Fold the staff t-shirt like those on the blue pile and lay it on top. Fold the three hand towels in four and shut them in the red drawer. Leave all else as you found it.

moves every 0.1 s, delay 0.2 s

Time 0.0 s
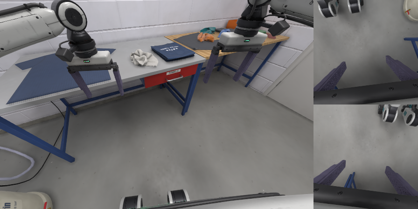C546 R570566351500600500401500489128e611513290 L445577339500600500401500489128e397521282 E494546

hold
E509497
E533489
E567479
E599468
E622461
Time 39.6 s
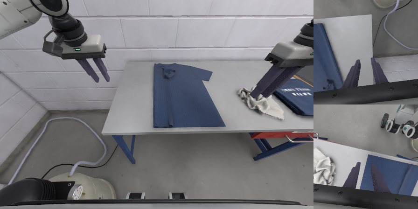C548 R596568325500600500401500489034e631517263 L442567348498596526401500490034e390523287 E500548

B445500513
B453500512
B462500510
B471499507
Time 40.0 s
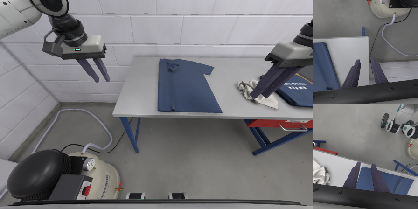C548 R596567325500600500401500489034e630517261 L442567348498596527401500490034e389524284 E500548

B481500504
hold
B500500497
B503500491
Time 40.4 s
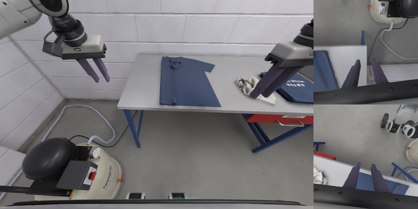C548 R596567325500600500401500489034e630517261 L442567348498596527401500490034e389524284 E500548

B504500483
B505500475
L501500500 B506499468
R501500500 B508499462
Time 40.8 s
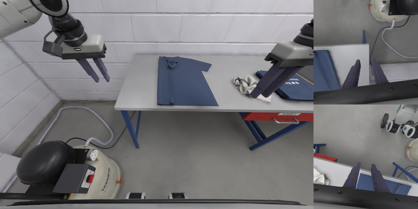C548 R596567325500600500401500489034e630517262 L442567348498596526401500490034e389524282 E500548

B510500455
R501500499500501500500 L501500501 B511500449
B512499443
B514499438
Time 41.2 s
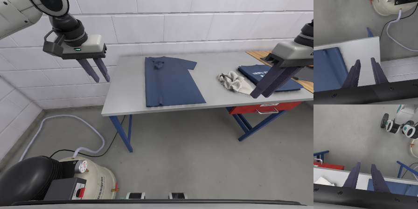C548 R596567324500600500401500489034e631517260 L443567348498596526401500490034e390523283 E500548

B515499434
B516499430
L500500500 B516499426
B517499422
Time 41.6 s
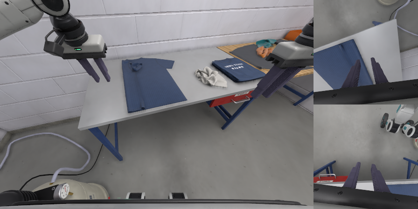C548 R596567324500600500401500490034e631517260 L443567348498596526401500490034e390523283 E500548

B517499420
B518499419
B518498418
B519498418
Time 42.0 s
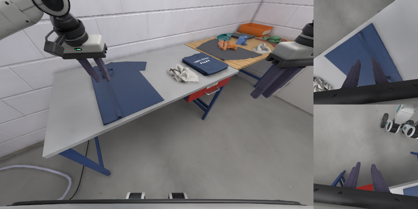C548 R596568324500600500401500490034e631517260 L443567348497597526401500490034e390523284 E500548

B518499418
B518499419
R500500499 B517499421
B517499423
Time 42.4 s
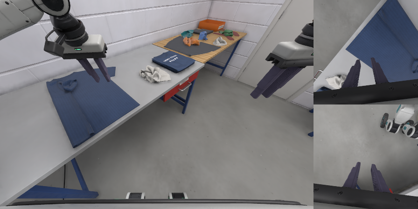C548 R596568324500600500401500490034e629517263 L443567348497597526401500490034e388523279 E500548

B516499426
B516499430
B515499435
B513499440
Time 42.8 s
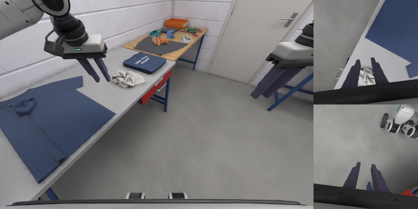C548 R596568324500600500401500490034e629517262 L443567348497597526401500490034e388523280 E500548

B512499445
R500499500 B511499450
R499500501 B510500456
L499500500 B508500463
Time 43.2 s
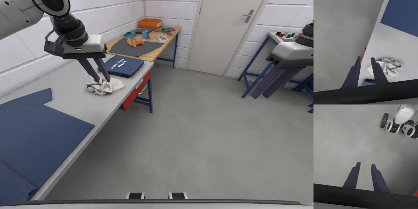C548 R596568324500600500401500490034e630517262 L443567348497596526401500490034e388523281 E500548

L499500499500500500500 B507500470
B505500477
L500500500 B503500485
R499499501 L498500500 B502500492
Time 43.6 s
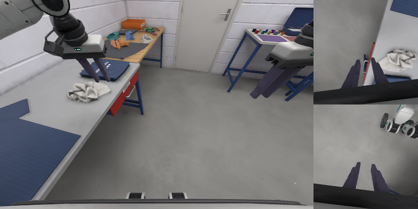C548 R596568325500600500401500490034e630517261 L442567348497597526401500490034e389523282 E500548

B501500499
L500500500 B502500506
B504500513
R500501500 B507500520
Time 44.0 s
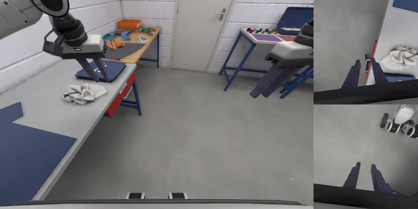C548 R596567325500600500401500490034e630517260 L442567348497597526401500490034e390523284 E500548

R499501501500499500500 L499501500 B509500527
B511500534
L499500500 B513501540
B515501546
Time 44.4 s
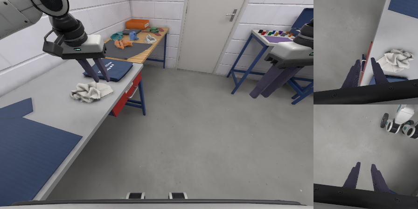C548 R596568325500600500401500489034e630517261 L442567348497596526401500490034e389524283 E500548

B517501551
L499500500 B519501556
B521501561
B522501566
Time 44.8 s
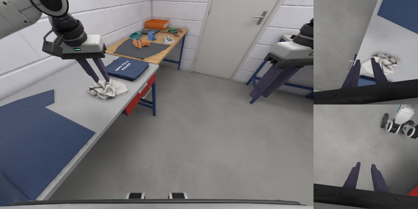C548 R596568325500600500401500489034e631517257 L442567348497596526401500490034e391524285 E500548

R499500501 B523501570
B524502574
B525502577
L499501500 B526502579
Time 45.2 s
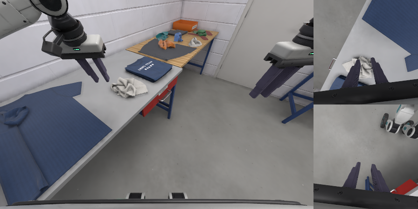C548 R595568325500600500401500489034e631517256 L442567348497596526401500490034e391524285 E500548

B526502580
B527502582
B527502583
B527502583
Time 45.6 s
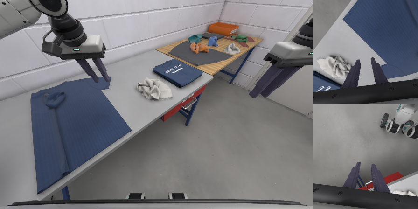C548 R595568325500600499401500489034e631517255 L442567348497596526401500490034e391524285 E500548

B527502582
B527502581
B526502580
B526502578
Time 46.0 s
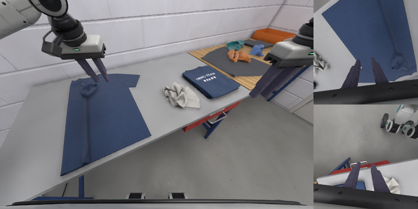C548 R595568325500600499401500489034e630517261 L442567348497596526401500490034e389524283 E500548

B525502575
B523502572
B522501568
R500499499 B521501563
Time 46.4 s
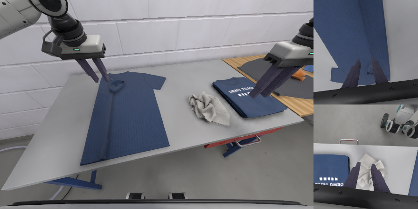C548 R595568325500600499401500489034e631517256 L442567348497596526401500490034e391524285 E500548

B519501559
B518501554
B516500548
L501500500 B514500542
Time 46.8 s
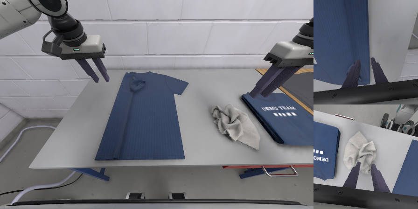C548 R596568325500600499401500489034e631517257 L442567348497597526401500490034e390524284 E500548

R501500499 B512501537
B510501530
L500500500 B508500523
L501499500 B505500516
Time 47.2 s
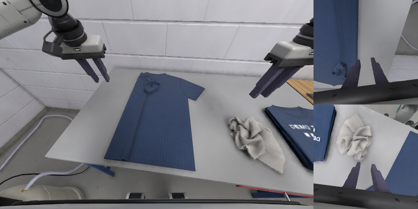C548 R596568325500600499401500489034e631517259 L442567348497596526401500490034e390524284 E500548

R502500499 L502499500 B503500510
R501500499
hold
hold
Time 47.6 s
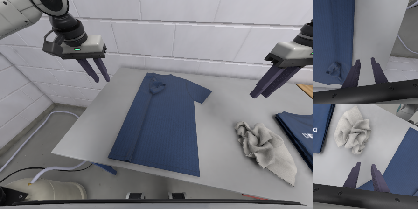C548 R596567325500600500401500489034e630517260 L442567348497597526401500490034e389524283 E500548

hold
hold
L503502507501500500503
L506504515503500500500
L508508522504500500500
